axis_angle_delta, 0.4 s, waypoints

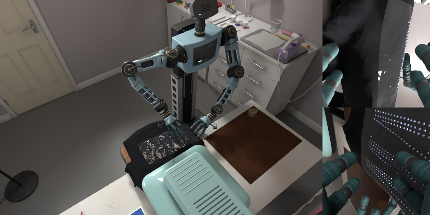R 355 -389 863, 80 10 -60, -59 -8 -80, 43, tips 19 -30 131, 19 30 131, -19 30 131, -19 -29 131. L 376 -266 801, 12 -94 -31, 4 -31 95, 88, tips 19 53 131, 19 -51 131, -19 -52 131, -19 53 131. Camera 995 -825 1991, -59 31 -74, 53 85 -7

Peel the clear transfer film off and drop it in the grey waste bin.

right position: -4.4 8.9 1.3; rotation: 0.10 -0.67 -0.74 10.8; gripper: 2.6; thumb: 0.0 0.5 0.0; index: 0.0 -0.5 0.0; middle: 0.0 -0.5 0.0; ring: 0.0 0.4 0.0
left position: 0.1 0.1 -0.3; rotation: 0.84 -0.29 0.46 0.2; gripper: 10.1; thumb: 0.0 0.0 0.0; index: 0.0 -1.2 -0.3; middle: 0.0 -0.8 -0.1; ring: 0.0 0.0 0.0
